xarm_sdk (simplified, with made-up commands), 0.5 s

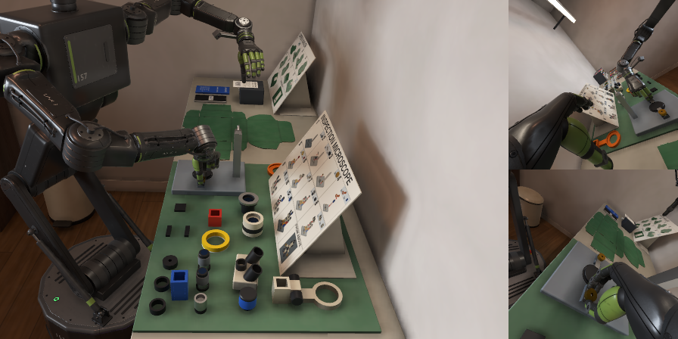R 396 89 57, -1 0 -100, -46 89 0, 18, tips 15 32 123, 23 66 125, 6 65 124, -10 41 58, -22 41 52. L 358 430 275, 32 -38 -87, -55 67 -50, 96, tips 15 12 123, 21 -106 124, 4 -106 125, -13 -107 122, -28 -104 102. Base. Camera 998 -788 778, -37 76 -54, 88 47 6
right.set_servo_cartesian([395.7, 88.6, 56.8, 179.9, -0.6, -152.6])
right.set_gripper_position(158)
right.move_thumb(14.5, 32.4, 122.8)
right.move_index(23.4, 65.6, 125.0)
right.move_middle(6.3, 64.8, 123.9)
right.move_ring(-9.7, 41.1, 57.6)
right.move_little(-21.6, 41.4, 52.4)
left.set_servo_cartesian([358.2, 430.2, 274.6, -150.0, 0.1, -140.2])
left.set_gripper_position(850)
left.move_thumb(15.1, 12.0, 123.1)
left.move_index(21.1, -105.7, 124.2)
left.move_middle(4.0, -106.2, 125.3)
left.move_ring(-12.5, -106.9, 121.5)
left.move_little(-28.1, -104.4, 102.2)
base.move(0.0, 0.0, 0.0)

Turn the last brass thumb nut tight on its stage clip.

right.set_servo_cartesian([395.5, 87.8, 55.6, 180.2, -0.6, -177.3])
right.set_gripper_position(19)
right.move_thumb(17.9, 48.9, 117.4)
right.move_index(22.5, 54.8, 122.1)
right.move_middle(6.3, 56.0, 121.1)
right.move_ring(-10.6, 42.6, 56.1)
right.move_little(-21.5, 41.6, 51.0)
left.set_servo_cartesian([358.0, 430.0, 274.7, -150.1, 0.1, -140.2])
base.move(0.2, 0.1, 0.0)
